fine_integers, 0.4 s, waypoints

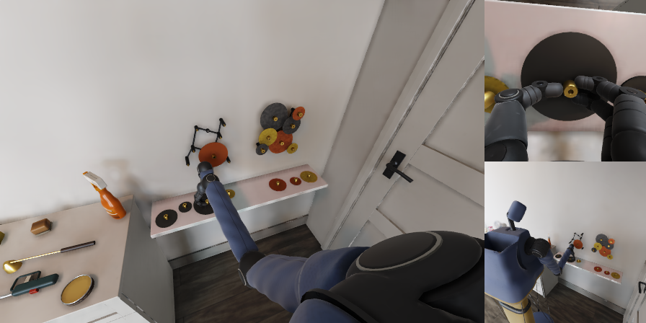R 864 -229 5, 0 4 -100, 18 98 4, 15, tips 0 -15 158, 15 24 160, -15 21 160. Base. Head -30 38. Camera 132 -47 885, 68 -39 -61, -50 -87 0
86389,-22925,544,-2879,-31199,-605,1519,0,-1497,15784,1517,2416,16025,-1517,2128,15991,0,0,0,-5187,6576

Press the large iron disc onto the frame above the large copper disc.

86185,-22894,1390,-2888,-31354,-575,0,0,-785,15329,1517,1551,15650,-1517,1309,15632,18,-2,3,-5187,6576
